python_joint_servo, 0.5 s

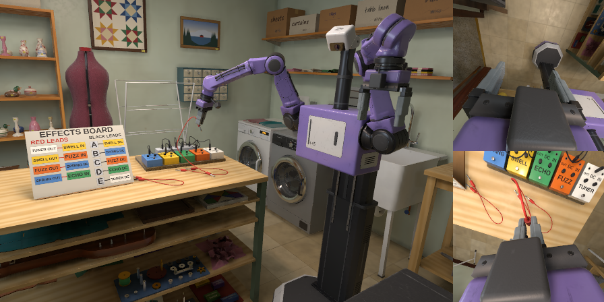R joints 158 3 -44 96 25 -57 30, 448 -568 1142, 16 -27 -95, -87 -49 -1, 12. L joints 170 -20 -47 93 59 -115 -7, 383 394 1304, 0 0 -100, 0 -100 0, 94. Torso joints 775. Base. Camera 1129 865 1413, -49 -83 -26, -86 50 3
right.servo_j([2.759, 0.053, -0.762, 1.684, 0.429, -0.986, 0.529])
right.gripper.move(0.012)
left.servo_j([2.962, -0.347, -0.814, 1.629, 1.034, -2.008, -0.115])
left.gripper.move(0.094)
torso.move(0.775)
base.move(0.000, 0.000, 0.000)

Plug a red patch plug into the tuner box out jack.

right.servo_j([2.583, 0.093, -0.997, 1.920, 0.319, -0.316, 0.464])
right.gripper.move(0.000)
